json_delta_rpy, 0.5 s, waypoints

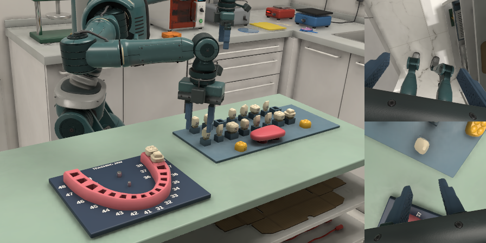R 297 -533 87, 0 -1 -100, 94 -34 0, 44. L 454 112 159, 0 0 -100, 0 -100 0, 110. Base. Camera 156 -1611 560, 8 92 -39, 100 -7 5

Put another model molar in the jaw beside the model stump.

{"right": {"position": {"x": 96.7, "y": 91.0, "z": -5.1}, "rotation": {"roll": 0.3, "pitch": 0.0, "yaw": -34.1}}, "left": {"position": {"x": -0.3, "y": 0.0, "z": 0.0}}, "base": {"forward": 0.1, "left": 0.0, "turn_left": 0.0}}
